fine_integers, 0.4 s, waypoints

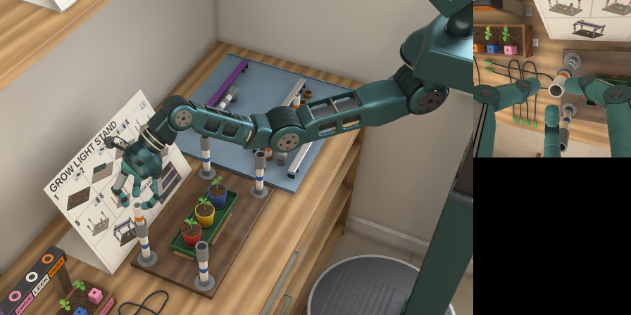R 579 500 259, 13 26 -96, -45 -84 -29, 33, tips 0 -24 153, 22 12 152, -21 12 152. Base. Camera -64 1197 1327, 33 -62 -71, -88 -47 0
57942,50041,25915,-27669,6883,-866,3278,0,-2436,15268,2163,1249,15193,-2142,1237,15229,0,0,0

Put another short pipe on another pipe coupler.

57905,50074,36238,-27666,6881,-871,3294,0,-2433,15273,2147,1251,15189,-2123,1237,15224,5,0,-3
